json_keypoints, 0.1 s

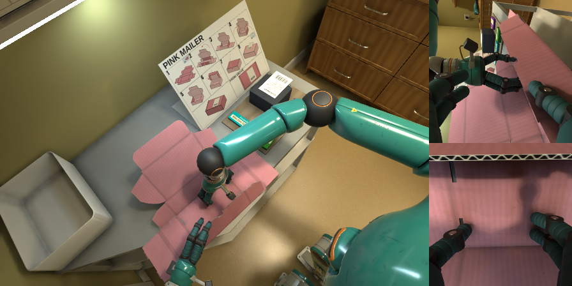R 504 106 19, 0 3 -100, -1 100 3, 73, tips 0 -45 146, 12 45 147, -12 45 147. L 421 226 99, 38 -89 -24, -9 22 -97, 74, tips 0 44 146, 12 -47 146, -12 -48 146. Base. Camera 291 210 792, 40 -25 -88, -68 -73 -10
{"right": {"points": [504.9, 102.8, 138.5, 504.8, 59.4, 17.3, 503.9, 152.5, 19.8], "thumb": [0.0, -45.2, 145.6], "index": [11.5, 44.9, 147.0], "middle": [-11.5, 45.1, 146.9]}, "left": {"points": [375.7, 333.3, 128.2, 417.0, 236.5, 53.6, 425.6, 215.6, 145.3], "thumb": [0.0, 44.2, 145.5], "index": [11.5, -47.2, 146.4], "middle": [-11.5, -47.6, 146.3]}, "base": [0.0, 0.0, 0.000]}

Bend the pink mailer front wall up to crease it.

{"right": {"points": [503.0, 104.2, 129.6, 502.7, 57.2, 9.5, 500.8, 151.6, 9.7], "thumb": [0.0, -46.6, 145.6], "index": [11.5, 44.1, 147.0], "middle": [-11.5, 44.1, 146.9]}, "left": {"points": [344.9, 335.9, 125.4, 387.4, 236.9, 52.4, 394.7, 218.4, 151.4], "thumb": [0.0, 51.2, 145.5], "index": [11.5, -47.6, 146.1], "middle": [-11.5, -47.8, 146.1]}, "base": [0.0, -0.2, 0.000]}
